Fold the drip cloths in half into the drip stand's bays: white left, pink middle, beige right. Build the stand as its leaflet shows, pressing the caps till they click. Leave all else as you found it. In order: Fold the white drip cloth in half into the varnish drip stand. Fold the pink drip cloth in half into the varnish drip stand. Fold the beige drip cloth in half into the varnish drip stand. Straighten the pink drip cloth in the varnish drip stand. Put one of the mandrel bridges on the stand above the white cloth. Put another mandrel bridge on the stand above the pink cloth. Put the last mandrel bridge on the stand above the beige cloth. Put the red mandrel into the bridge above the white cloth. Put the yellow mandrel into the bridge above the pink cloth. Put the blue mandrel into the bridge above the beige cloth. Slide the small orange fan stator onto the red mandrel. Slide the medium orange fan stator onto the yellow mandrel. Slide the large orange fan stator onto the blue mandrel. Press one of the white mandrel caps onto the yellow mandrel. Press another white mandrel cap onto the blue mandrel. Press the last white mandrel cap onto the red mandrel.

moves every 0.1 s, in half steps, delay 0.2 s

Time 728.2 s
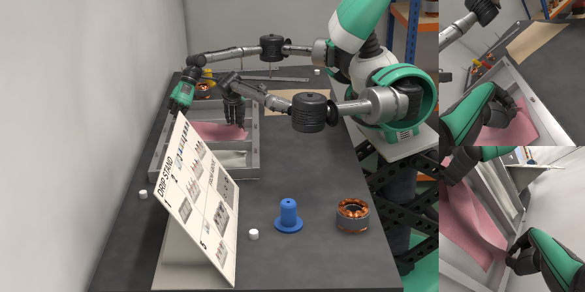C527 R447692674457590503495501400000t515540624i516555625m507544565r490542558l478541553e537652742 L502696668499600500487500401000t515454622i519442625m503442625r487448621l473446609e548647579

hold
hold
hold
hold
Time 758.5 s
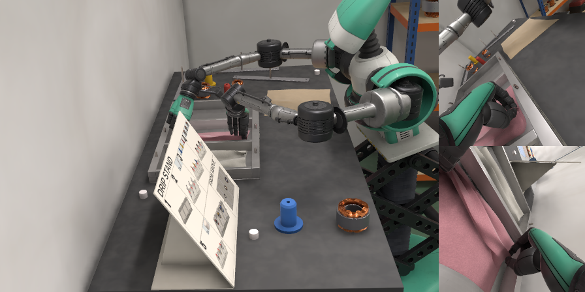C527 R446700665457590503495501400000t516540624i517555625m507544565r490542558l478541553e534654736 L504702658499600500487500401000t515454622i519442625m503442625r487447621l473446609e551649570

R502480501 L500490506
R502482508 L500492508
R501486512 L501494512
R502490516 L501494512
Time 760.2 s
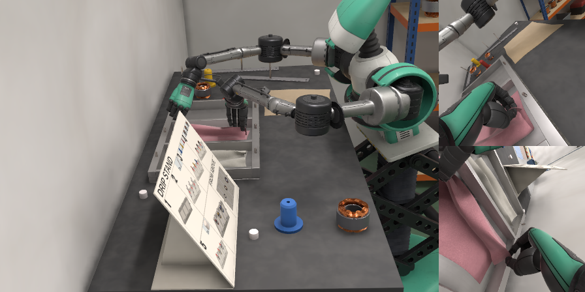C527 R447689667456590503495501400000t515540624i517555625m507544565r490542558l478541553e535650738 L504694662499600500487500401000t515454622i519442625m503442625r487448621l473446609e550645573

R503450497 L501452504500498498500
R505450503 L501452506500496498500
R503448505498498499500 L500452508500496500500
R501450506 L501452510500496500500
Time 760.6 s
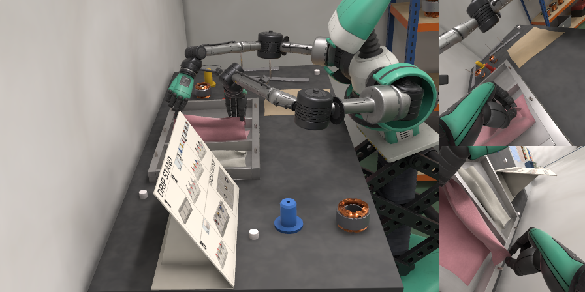C527 R448679666456590503495501400000t515540624i517555625m507544565r490542558l478541553e534646737 L504684662500600500488500401000t515454622i519442625m503442625r487448621l473446609e550641574

R501450506e503474497 L502450514500496500500
R504450507 L502452514502496500500e503470512
R503450505 L501450510502496500500e503472512
R501448504 L500450506500496500500
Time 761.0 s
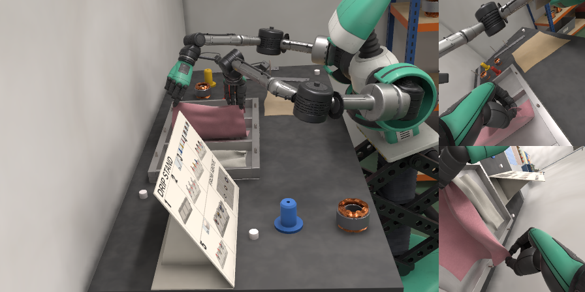C527 R448668667457590502496500400000t515540624i517555625m507544565r490542558l478541553e535641736 L504674665500600500491500400000t515454622i519442625m503442625r487448621l473446609e550636577

R500450502 L501452504500496500500
R500450502 L500450502
R502450500 L502450500
R502448500 L502450500
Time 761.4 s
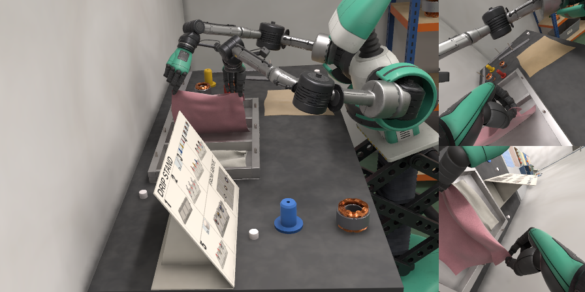C527 R448658668457590502496500400000t515540624i517555625m507544565r490542558l478541553e535636734 L504663666500600501494501400000t515454622i519442625m503442625r487448621l473446609e551631579

R502450500 L502450500e503472514
R501450498 L500450502
R501450498 L500450502
R501452498 L502452500
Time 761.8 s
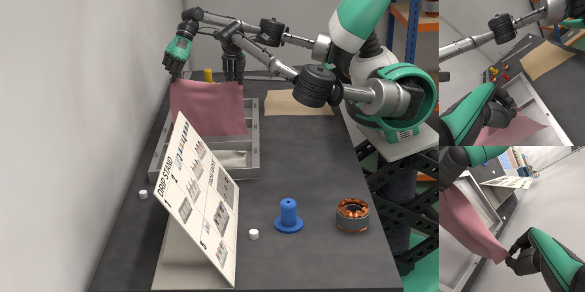C527 R448647668457590502496500400000t515540624i517555625m507544565r490542558l478541553e535632729 L504653666500600501494501400000t515454622i519442625m503442625r487448621l473446609e552626582

R501460498 L502458500
R501470498 L502472500
R500484498 L500484500
hold
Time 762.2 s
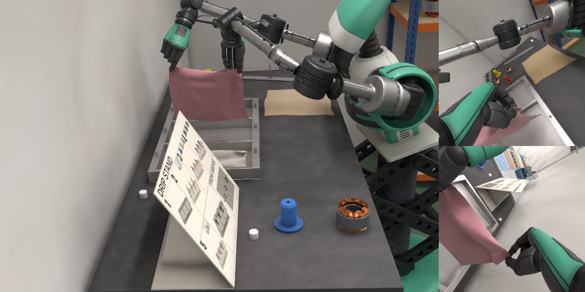C527 R449638667457590502496500400000t515540624i517555625m507544565r490542558l478541553e535627724 L504644666500600501494501400000t515454622i519442625m503442625r487448621l473446609e552623585

hold
hold
hold
hold
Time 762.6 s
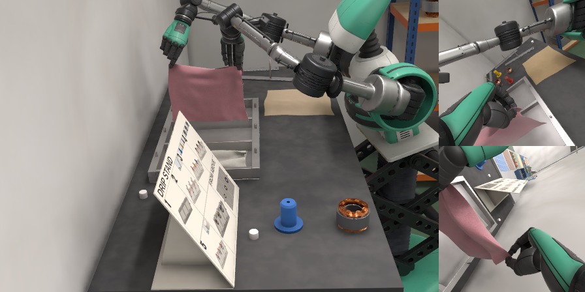C527 R448636667457590502496500400000t515540624i517555625m507544565r490542558l478541553e535627724 L504642666500600501494501400000t515454622i519442625m503442625r487448621l473446609e552623585

hold
hold
hold
hold
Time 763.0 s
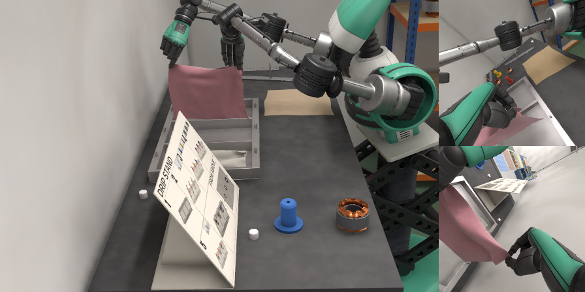C527 R448636667457590502496500400000t515540624i517555625m507544565r490542558l478541553e535627724 L504642666500600500494501400000t515454622i519442625m503442625r487448621l473446609e552623585

hold
hold
hold
hold
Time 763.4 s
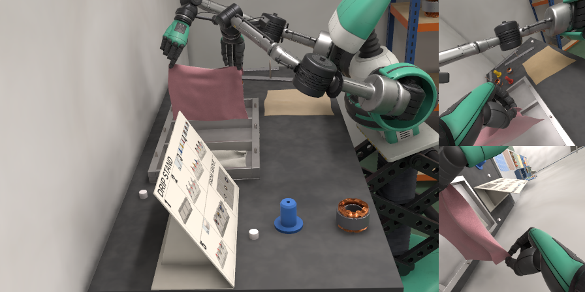C527 R448636667457590502496500400000t515540624i517555625m507544565r490542558l478541553e535627724 L504642666500600501494501400000t515454622i519442625m503442625r487448621l473446609e552623585

hold
hold
hold
hold
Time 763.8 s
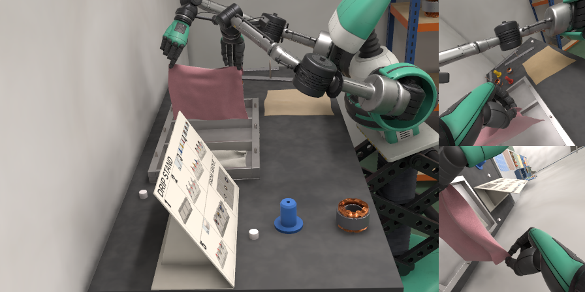C527 R448636667457590502496500400000t515540624i517555625m507544565r490542558l478541553e535627724 L504642666500600501494501400000t515454622i519442625m503442625r487448621l473446609e552623585

hold
hold
hold
hold
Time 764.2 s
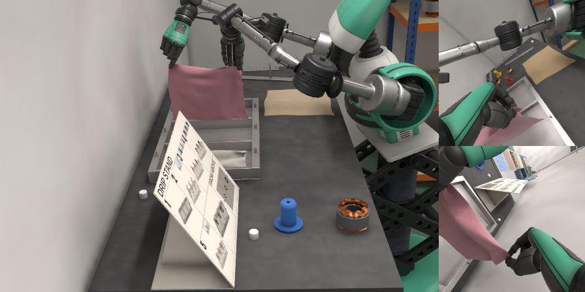C527 R448636667457590502496500400000t515540624i517555625m507544565r490542558l478541553e535627724 L504642666500600501494501400000t515454622i519442625m503442625r487448621l473446609e552623585

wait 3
B499500500
B492503500
B479508500
B465514500
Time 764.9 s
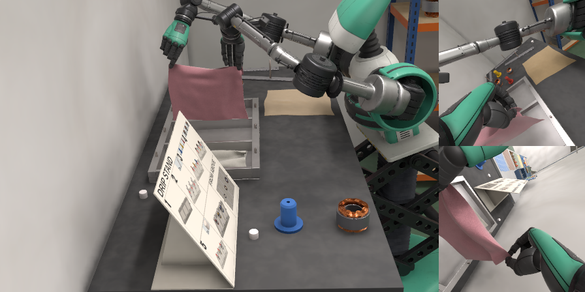C527 R449637667457590502496500400000t515540624i517555625m507544565r490542558l478541553e536627723 L504643666500600501494501400000t515454622i519442625m503442625r487448621l473446609e554623585

B455518500
B448521500
B445521500
B447521500
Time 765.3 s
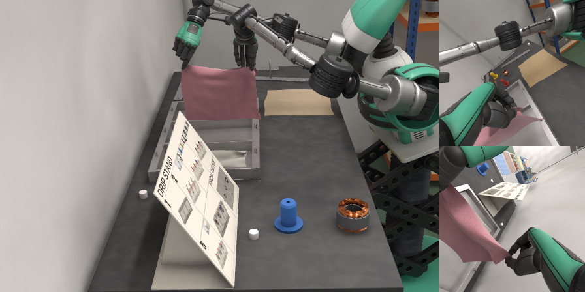C527 R462637664457590502496500400000t515540624i517555625m507544565r490542558l478541553e549627720 L517642663500600500494500400000t515454622i519442625m503442625r487448621l473446609e567623582

R499502502 B453518500
B462515499
B474510500
B488505500
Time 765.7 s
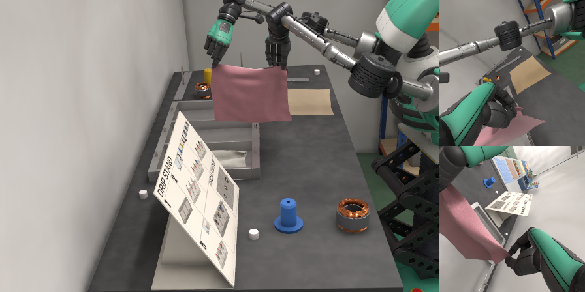C527 R489636658457590502496500400000t515540624i517555625m507544565r490542558l478541553e576627715 L544642657500600501494501400000t515454622i519442625m503442625r487448621l473446609e594623576

hold
hold
hold
hold
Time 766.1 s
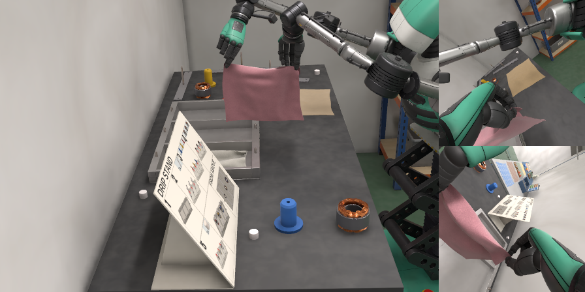C527 R494636657457590502496500400000t515540624i517555625m507544565r490542558l478541553e579627714 L549642656500600501494501400000t515454622i519442625m503442625r487448621l473446609e597623575

hold
hold
L498502500
hold
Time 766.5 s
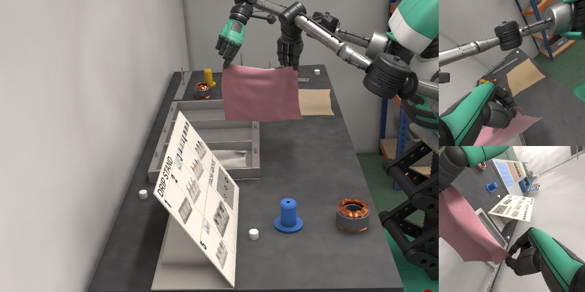C527 R494636657457590502496500400000t515540624i517555625m507544565r490542558l478541553e579627714 L549642656500600501494501400000t515454622i519442625m503442625r487448621l473446609e597623575

hold
hold
hold
hold
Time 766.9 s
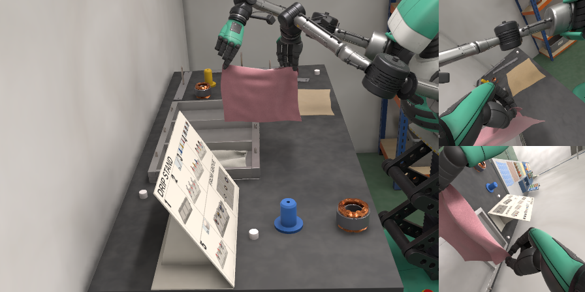C527 R493637657457590502496500400000t515540624i517555625m507544565r490542558l478541553e579627714 L548642656500600500494501400000t515454622i519442625m503442625r487448621l473446609e597623575

hold
hold
hold
hold
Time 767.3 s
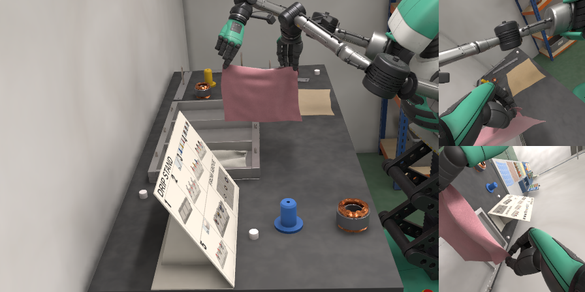C527 R493637657457590502496500400000t515540624i517555625m507544565r490542558l478541553e579627714 L548642656500600500494501400000t515454622i519442625m503442625r487448621l473446609e597623575

hold
hold
hold
hold
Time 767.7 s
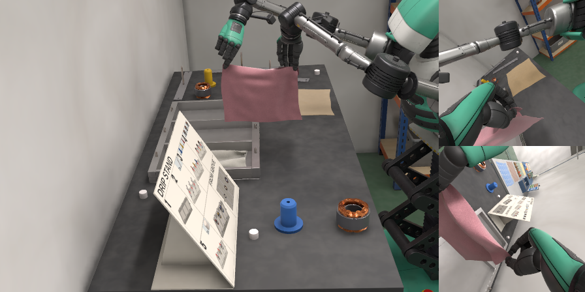C527 R493637657457590502496500400000t515540624i517555625m507544565r490542558l478541553e579627714 L548642656500600501494501400000t515454622i519442625m503442625r487448621l473446609e597623575

hold
hold
hold
R502500500 L502500500
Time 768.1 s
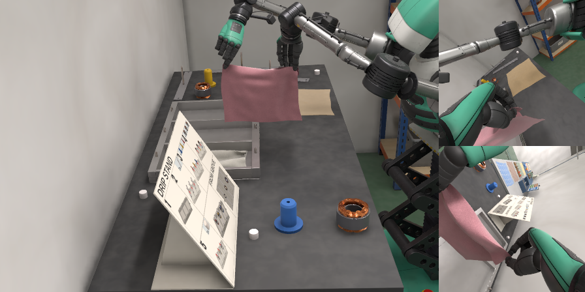C527 R493637657457590502496500400000t515540624i517555625m507544565r490542558l478541553e579627714 L548642656500600501494501400000t515454622i519442625m503442625r487448621l473446609e597623575

R509500494 L509500494
R515500488 L517498487
R526498481 L526496479
R533498477 L533498475
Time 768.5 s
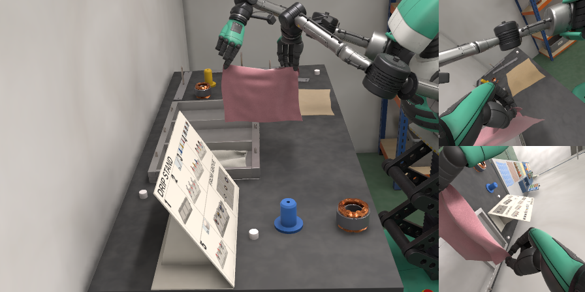C527 R494637656457590502496500400000t515540624i517555625m507544565r490542558l478541553e579627714 L549643655500600500494500400000t515454622i519442625m503442625r487448621l473446609e597623574

R537498474 L536498472
R537498474 L538498472
R536498472500500498500 L536498472
R536498472 L536498472e519496462
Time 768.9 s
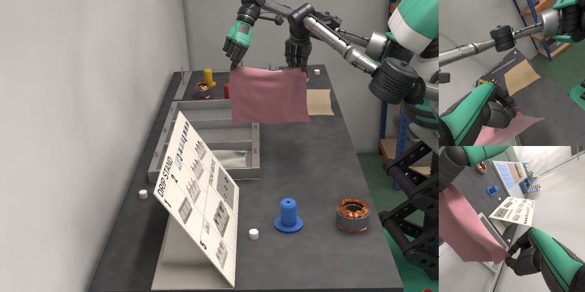C527 R500637652457590502495500400000t515540624i517555625m507544565r490542558l478541553e580628719 L555642650500600501494501400000t515454622i519442625m503442625r487448621l473446609e600623565

R536500472 L536500472498498499500
R537500474 L536500472
R535500475 L536500472
R534500473e506492507 L536500470
